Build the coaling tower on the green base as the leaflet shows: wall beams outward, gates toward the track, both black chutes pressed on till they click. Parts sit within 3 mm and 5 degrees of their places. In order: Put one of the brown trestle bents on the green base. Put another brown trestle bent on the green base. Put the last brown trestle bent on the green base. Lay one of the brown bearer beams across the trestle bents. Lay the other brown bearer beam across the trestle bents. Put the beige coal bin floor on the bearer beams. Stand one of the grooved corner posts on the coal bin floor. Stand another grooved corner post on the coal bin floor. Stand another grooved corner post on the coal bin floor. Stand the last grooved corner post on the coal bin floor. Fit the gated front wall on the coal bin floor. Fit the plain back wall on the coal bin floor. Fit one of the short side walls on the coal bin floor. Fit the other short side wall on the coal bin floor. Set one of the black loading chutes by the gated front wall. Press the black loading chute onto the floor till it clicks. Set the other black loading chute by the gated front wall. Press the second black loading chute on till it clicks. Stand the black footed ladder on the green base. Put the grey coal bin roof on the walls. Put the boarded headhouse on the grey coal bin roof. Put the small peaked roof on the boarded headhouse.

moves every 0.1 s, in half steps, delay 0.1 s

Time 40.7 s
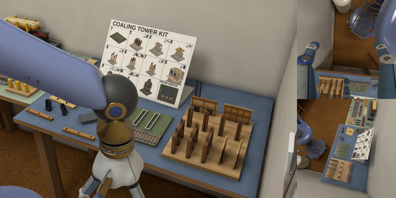C534 R494626345500600500430500571142t500418647i571541647m429541647e422527334

hold
R505500502500502500500
R523504510497512499500
R552510522495528498500
R579518538496540497500
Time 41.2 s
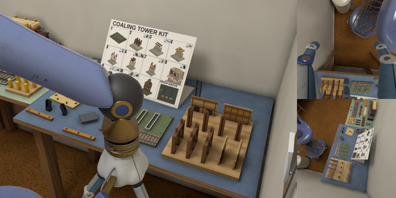C534 R498627347500600498435501576142t500418647i571541647m429541647e424527335

R590530552499548498500e599518530
R588538556502550499500e601526520
R572538548506544499500e584526510
R545526535506530499500e553518506
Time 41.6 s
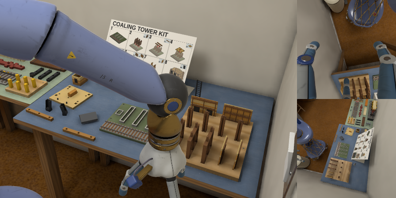C534 R516634357499600497465502594142t500418647i571541647m429541647e445531341

R521512518504514498500e523508501
hold
hold
hold
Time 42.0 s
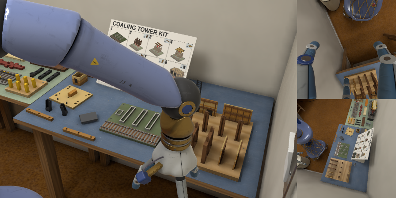C534 R521636360499600499474501597142t500418647i571541647m429541647e453533342

R500494500
R500480500e497482499
R500464500e499464498
R500454500e497456499
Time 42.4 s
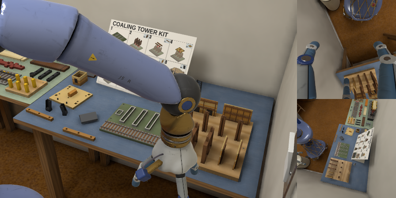C534 R521633360500600500474500597142t500418647i571541647m429541647e452532342

R500452500e496458500
R500456500e497460499
R500460500e500460500
R500460500e500460500
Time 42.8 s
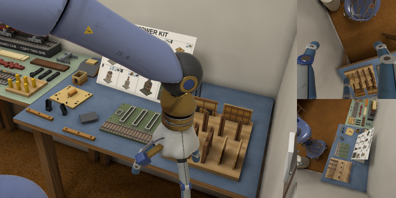C534 R521623360500600500474500597142t500418647i571541647m429541647e451522342

R500460500e500460500
R500466500e503460501
R500478500e505466502
hold
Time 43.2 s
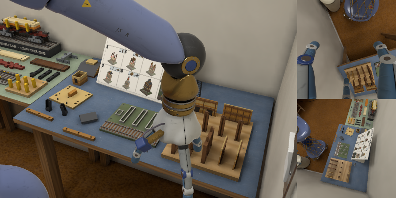C534 R521615360500600500474500597142t500418647i571541647m429541647e452514342

hold
hold
hold
hold
B502500503
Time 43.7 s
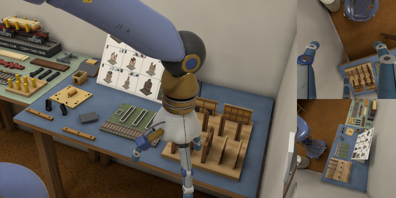C534 R521615360500600500474500597142t500418647i571541647m429541647e452512342

B508501513
B516502529
B525504544
B532505556
